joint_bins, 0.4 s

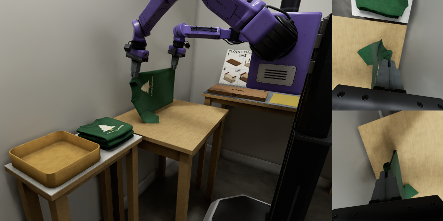R joints 96 40 86 85 -64 -100 -10, 608 -200 974, 19 -2 -98, -98 7 -20, 4. L joints 130 7 25 76 -17 -59 -50, 633 148 974, 20 -1 -98, 98 -7 20, 4. Torso joints 737. Base. Camera 27 920 1149, 46 -82 -34, -87 -50 4

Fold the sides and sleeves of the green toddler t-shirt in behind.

136 118 130 111 136 122 120 11 133 129 129 119 134 117 129 11 128 128 128 128
